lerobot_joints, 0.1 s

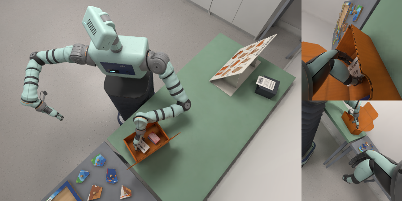R joints 3 81 4 111 130 -79 -27, 389 -370 125, 0 0 -100, 42 91 0, 33, tips 12 17 104, 18 62 105, 3 62 105. L joints 35 43 -42 121 45 -98 62, 475 172 30, 15 28 -95, -92 39 -3, 51, tips 12 -8 104, 18 -71 105, 3 -73 104. Torso joints 232. Base. Camera 657 312 1143, -40 -10 -91, -15 99 -4
{"right_j1.pos": 3.0, "right_j2.pos": 80.6, "right_j3.pos": 4.2, "right_j4.pos": 111.0, "right_j5.pos": 130.2, "right_j6.pos": -78.9, "right_j7.pos": -26.9, "right_grip.pos": 41, "right_thumb_x.pos": 12.2, "right_thumb_y.pos": 16.5, "right_thumb_z.pos": 104.4, "right_index_x.pos": 17.5, "right_index_y.pos": 62.2, "right_index_z.pos": 105.4, "right_middle_x.pos": 3.2, "right_middle_y.pos": 61.9, "right_middle_z.pos": 104.9, "left_j1.pos": 34.8, "left_j2.pos": 43.3, "left_j3.pos": -42.1, "left_j4.pos": 120.5, "left_j5.pos": 44.7, "left_j6.pos": -98.3, "left_j7.pos": 62.2, "left_grip.pos": 64, "left_thumb_x.pos": 12.0, "left_thumb_y.pos": -8.2, "left_thumb_z.pos": 104.3, "left_index_x.pos": 17.7, "left_index_y.pos": -71.4, "left_index_z.pos": 105.2, "left_middle_x.pos": 2.6, "left_middle_y.pos": -72.9, "left_middle_z.pos": 104.4, "t1.pos": 231.6, "forward.pos": 0.0, "left.pos": 0.0, "turn_left.pos": 0.0}

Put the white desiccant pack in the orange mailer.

{"right_j1.pos": 3.1, "right_j2.pos": 80.6, "right_j3.pos": 4.2, "right_j4.pos": 111.0, "right_j5.pos": 130.2, "right_j6.pos": -78.9, "right_j7.pos": -26.8, "right_grip.pos": 41, "right_thumb_x.pos": 11.7, "right_thumb_y.pos": 16.9, "right_thumb_z.pos": 103.7, "right_index_x.pos": 17.6, "right_index_y.pos": 62.9, "right_index_z.pos": 105.6, "right_middle_x.pos": 3.2, "right_middle_y.pos": 61.9, "right_middle_z.pos": 104.8, "left_j1.pos": 34.9, "left_j2.pos": 43.3, "left_j3.pos": -42.2, "left_j4.pos": 120.0, "left_j5.pos": 45.0, "left_j6.pos": -98.1, "left_j7.pos": 62.0, "left_grip.pos": 66, "left_thumb_x.pos": 12.1, "left_thumb_y.pos": -7.2, "left_thumb_z.pos": 104.3, "left_index_x.pos": 17.6, "left_index_y.pos": -72.2, "left_index_z.pos": 105.1, "left_middle_x.pos": 2.6, "left_middle_y.pos": -74.4, "left_middle_z.pos": 104.4, "t1.pos": 231.4, "forward.pos": -0.1, "left.pos": 0.0, "turn_left.pos": 0.0}
